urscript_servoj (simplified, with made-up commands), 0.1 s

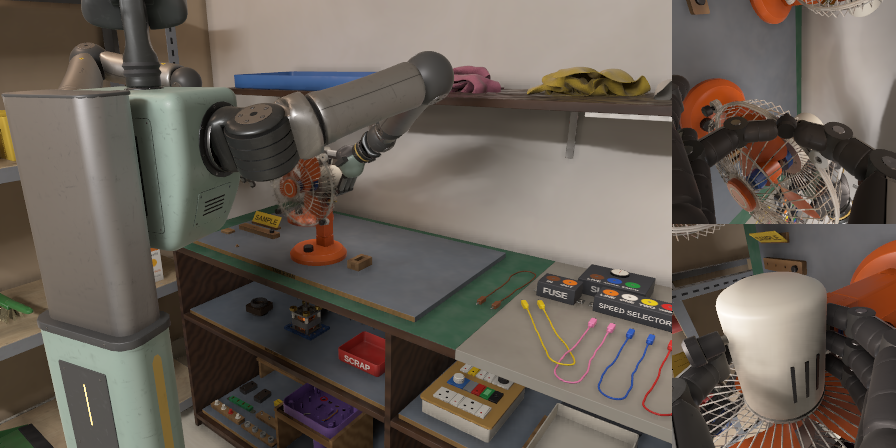R joints -66 139 46 94 -4 31 -89, 633 -72 1021, 17 79 -58, -18 -56 -81, 67, tips 0 -47 144, 23 36 146, 0 37 146, -23 38 146. L joints 120 41 -107 135 -63 -32 -23, 558 97 1089, 75 -22 -62, 56 -29 78, 10, tips 0 16 128, 23 -78 145, 0 -12 131, -23 -81 144. Torso joints 711. Base. Camera -673 -732 1369, 85 41 -31, 43 -90 -2
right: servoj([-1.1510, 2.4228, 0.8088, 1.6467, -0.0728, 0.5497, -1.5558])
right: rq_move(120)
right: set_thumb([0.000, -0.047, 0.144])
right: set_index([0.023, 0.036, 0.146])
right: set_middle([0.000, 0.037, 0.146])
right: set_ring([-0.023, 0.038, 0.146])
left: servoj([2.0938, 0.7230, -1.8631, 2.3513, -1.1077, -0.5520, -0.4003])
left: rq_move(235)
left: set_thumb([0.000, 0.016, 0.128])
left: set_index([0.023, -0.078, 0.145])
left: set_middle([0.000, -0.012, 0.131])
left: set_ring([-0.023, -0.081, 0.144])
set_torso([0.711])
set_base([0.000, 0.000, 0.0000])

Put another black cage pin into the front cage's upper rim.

right: servoj([-1.1600, 2.4258, 0.8110, 1.6414, -0.0783, 0.5544, -1.5365])
right: rq_move(151)
right: set_thumb([0.000, 0.001, 0.130])
right: set_index([0.023, 0.012, 0.140])
right: set_middle([0.000, 0.012, 0.141])
right: set_ring([-0.023, 0.013, 0.140])
left: servoj([2.0561, 0.7011, -1.8966, 2.4244, -1.0825, -0.8045, -0.5118])
left: rq_move(255)
left: set_thumb([0.000, 0.002, 0.120])
left: set_index([0.023, -0.079, 0.144])
left: set_middle([0.000, 0.011, 0.114])
set_base([0.000, 0.000, -0.0004])
